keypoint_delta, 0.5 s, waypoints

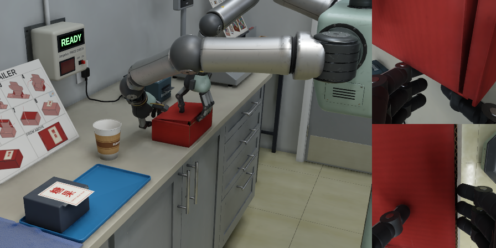R 35 600 1597, -13 99 6, 91 15 -40, 55, tips 0 -39 145, 23 35 146, 0 34 147, -23 35 147. L -111 638 1624, 21 71 67, -34 70 -63, 16, tips 0 18 144, 23 -16 146, 0 -16 147, -23 -16 146. Base. Camera 1598, 1 37 93, 100 -2 0

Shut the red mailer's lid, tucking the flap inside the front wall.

R491510505531511486524492489t500502500i500500501m500502500r500501500 L500500500502496502499502496t500500500i500500501m500500500r500500500 B500500500
